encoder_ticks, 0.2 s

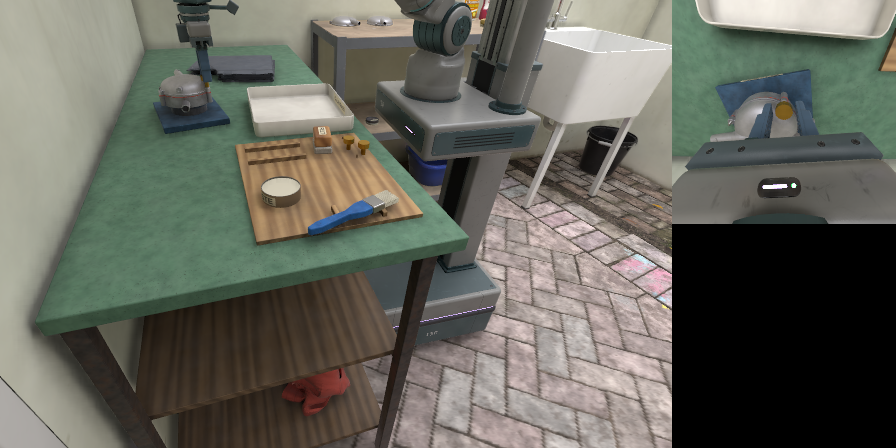R joints -22 51 -52 82 41 67 135, 641 -87 934, -1 0 -100, -15 99 0, 33. Torso joints 495. Base. Camera 578 916 1195, -22 -77 -60, -97 26 3
1797,2626,1457,2986,2517,2814,3587,33,495,0,0,2048

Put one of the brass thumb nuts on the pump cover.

1797,2623,1460,2988,2513,2809,3569,33,495,0,0,2048
